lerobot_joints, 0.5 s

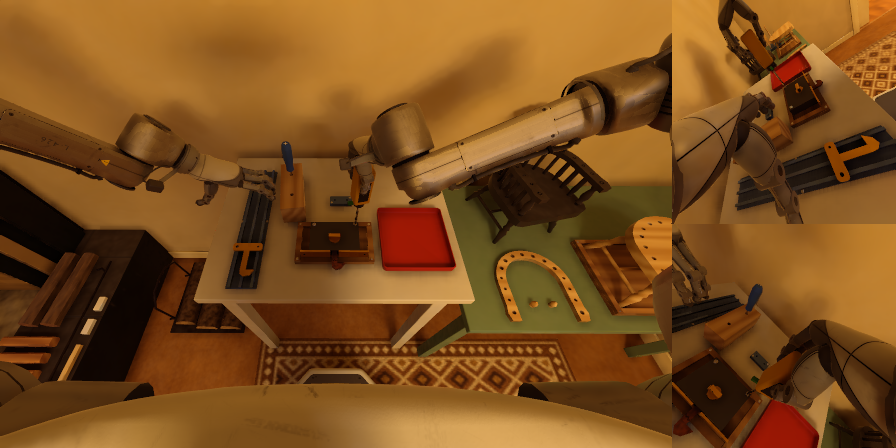R joints 88 51 -101 131 37 -66 101, 567 -54 227, 1 0 -100, 97 26 0, 36, tips 14 23 133, 25 75 135, 7 75 135, -11 75 131. L joints 100 66 -145 106 14 22 55, 557 254 152, 0 0 -100, -17 98 0, 104, tips 6 38 115, 25 -142 112, 7 -143 112, -11 -143 108. Torso joints 844. Base. Head 0 55. Camera 127 1 680, 57 0 -82, 0 -100 0
{"right_j1.pos": 87.7, "right_j2.pos": 51.5, "right_j3.pos": -100.9, "right_j4.pos": 130.7, "right_j5.pos": 37.0, "right_j6.pos": -66.4, "right_j7.pos": 100.5, "right_grip.pos": 34, "right_thumb_x.pos": 14.1, "right_thumb_y.pos": 23.0, "right_thumb_z.pos": 133.5, "right_index_x.pos": 24.5, "right_index_y.pos": 74.7, "right_index_z.pos": 135.2, "right_middle_x.pos": 7.2, "right_middle_y.pos": 75.1, "right_middle_z.pos": 135.3, "right_ring_x.pos": -11.0, "right_ring_y.pos": 75.0, "right_ring_z.pos": 131.0, "left_j1.pos": 100.3, "left_j2.pos": 66.0, "left_j3.pos": -144.6, "left_j4.pos": 106.0, "left_j5.pos": 13.8, "left_j6.pos": 21.6, "left_j7.pos": 55.2, "left_grip.pos": 100, "left_thumb_x.pos": 5.8, "left_thumb_y.pos": 38.3, "left_thumb_z.pos": 115.3, "left_index_x.pos": 24.9, "left_index_y.pos": -142.2, "left_index_z.pos": 112.1, "left_middle_x.pos": 6.5, "left_middle_y.pos": -142.7, "left_middle_z.pos": 112.0, "left_ring_x.pos": -10.9, "left_ring_y.pos": -143.2, "left_ring_z.pos": 108.4, "t1.pos": 843.5, "forward.pos": 0.0, "left.pos": 0.0, "turn_left.pos": 0.0, "pan.pos": 0.0, "tilt.pos": 54.9}

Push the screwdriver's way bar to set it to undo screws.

{"right_j1.pos": 88.7, "right_j2.pos": 52.0, "right_j3.pos": -100.3, "right_j4.pos": 131.5, "right_j5.pos": 38.5, "right_j6.pos": -66.8, "right_j7.pos": 100.2, "right_grip.pos": 20, "right_thumb_x.pos": 16.1, "right_thumb_y.pos": 62.0, "right_thumb_z.pos": 119.5, "right_index_x.pos": 22.4, "right_index_y.pos": 52.8, "right_index_z.pos": 128.2, "right_middle_x.pos": 6.5, "right_middle_y.pos": 62.8, "right_middle_z.pos": 131.0, "right_ring_x.pos": -10.8, "right_ring_y.pos": 69.9, "right_ring_z.pos": 130.0, "left_j1.pos": 100.4, "left_j2.pos": 66.1, "left_j3.pos": -144.6, "left_j4.pos": 106.3, "left_j5.pos": 13.7, "left_j6.pos": 21.5, "left_j7.pos": 55.2, "left_grip.pos": 100, "left_thumb_x.pos": 5.9, "left_thumb_y.pos": 39.1, "left_thumb_z.pos": 114.2, "left_index_x.pos": 24.9, "left_index_y.pos": -142.1, "left_index_z.pos": 112.1, "left_middle_x.pos": 6.5, "left_middle_y.pos": -142.7, "left_middle_z.pos": 112.0, "left_ring_x.pos": -10.9, "left_ring_y.pos": -143.2, "left_ring_z.pos": 108.5, "t1.pos": 843.4, "forward.pos": 0.0, "left.pos": -0.1, "turn_left.pos": 0.0, "pan.pos": 0.0, "tilt.pos": 54.9}
